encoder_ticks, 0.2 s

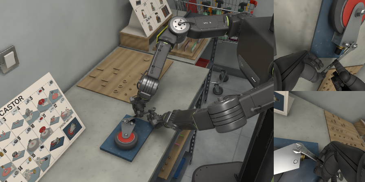R joints 93 4 -122 68 87 -75 139, 576 -30 57, -3 27 -96, 32 -91 -26, 3, tips 14 27 91, 15 47 92, 6 38 52, -8 36 47, -19 35 43. L joints 90 25 -133 97 -51 -8 -42, 523 -31 61, 39 -92 0, 0 0 100, 15, tips 13 -26 105, 20 -53 105, 5 -53 105, -9 -34 56, -18 -33 50. Torso joints 771. Base. Camera 709 924 938, -10 -79 -61, -99 13 0
3107,2089,660,2823,3038,1195,3625,3,14,27,91,15,47,92,6,38,52,-8,36,47,-19,35,43,3069,2335,534,3153,1471,1955,1575,15,13,-26,105,20,-53,105,5,-53,105,-9,-34,56,-18,-33,50,771,0,0,2048

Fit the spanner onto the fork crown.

3107,2089,660,2821,3038,1194,3624,0,16,37,85,16,41,90,6,38,52,-8,36,47,-18,35,43,3068,2311,536,3133,1482,1955,1580,14,13,-25,105,20,-53,105,5,-52,105,-9,-34,56,-18,-33,50,771,0,0,2048
